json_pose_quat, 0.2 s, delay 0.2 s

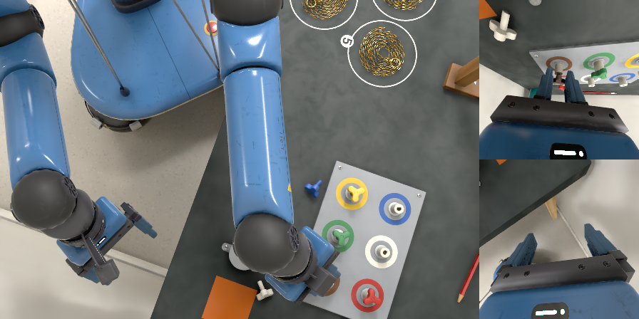R 582 -216 804, 44 8 -89, 36 -93 9, 94. L 754 58 841, 47 28 -83, -44 90 6, 26. Camera 606 -24 1608, -10 6 -99, 43 90 1
{"right": {"position": [0.582, -0.216, 0.804], "rotation": [0.003, 0.954, 0.191, 0.231], "gripper": 0.094}, "left": {"position": [0.754, 0.058, 0.841], "rotation": [0.272, -0.208, 0.935, 0.092], "gripper": 0.026}}

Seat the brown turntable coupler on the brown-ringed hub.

{"right": {"position": [0.583, -0.215, 0.804]}, "left": {"position": [0.753, 0.059, 0.835], "rotation": [0.268, -0.209, 0.936, 0.088], "gripper": 0.017}}
